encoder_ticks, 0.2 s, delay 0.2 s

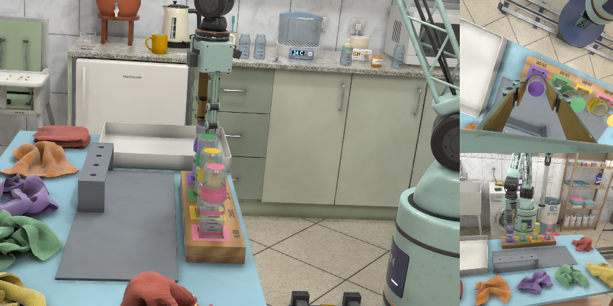R joints 23 24 115 -1 42 142, 625 -251 193, 0 -1 -100, -27 96 0, 53. Torso joints 29. Base. Camera 732 1453 683, -10 -95 -31, -99 8 8
2306,2317,3356,2041,2520,3664,53,29,0,0,2048

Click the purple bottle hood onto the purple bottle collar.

2306,2317,3356,2041,2520,3664,67,29,0,0,2048
